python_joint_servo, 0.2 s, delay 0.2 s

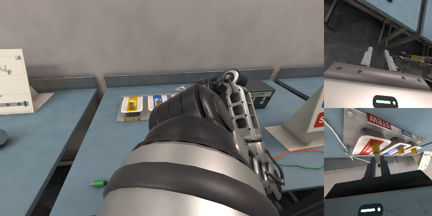R joints -41 9 103 119 -99 85 147, 58 -600 101, 68 -38 -63, 49 87 0, 15. L joints 62 39 -41 66 -87 89 -43, 569 222 105, 12 -63 -77, -89 -41 20, 32. Torso joints 416. Base. Head -77 38. Camera 59 -83 422, 17 -77 -61, -98 -22 0
right.servo_j([-0.713, 0.157, 1.793, 2.072, -1.729, 1.475, 2.562])
right.gripper.move(0.015)
left.servo_j([1.088, 0.679, -0.716, 1.156, -1.520, 1.546, -0.757])
left.gripper.move(0.032)
torso.move(0.416)
base.move(0.000, 0.000, 0.000)
head.move(-1.348, 0.661)

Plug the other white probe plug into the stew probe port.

right.servo_j([-0.700, 0.145, 1.758, 2.051, -1.753, 1.466, 2.538])
right.gripper.move(0.000)
left.servo_j([1.092, 0.675, -0.718, 1.157, -1.523, 1.547, -0.751])
